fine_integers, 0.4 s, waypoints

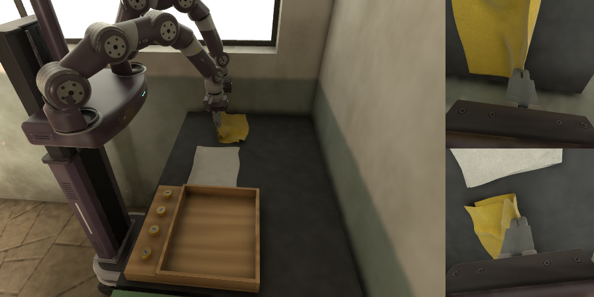R 406 184 79, 5 5 -100, -100 0 -5, 2. L 404 349 80, 0 0 -100, -100 0 0, 2. Base. Camera 542 -785 687, -10 79 -61, 99 11 -2
40560,18371,7857,-21780,21689,-1,221,40384,34885,8039,22224,-22177,33,219,0,0,0

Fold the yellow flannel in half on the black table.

34830,18390,2468,-21817,21719,48,60,34525,34879,2731,22239,-22275,12,0,1,-12,2
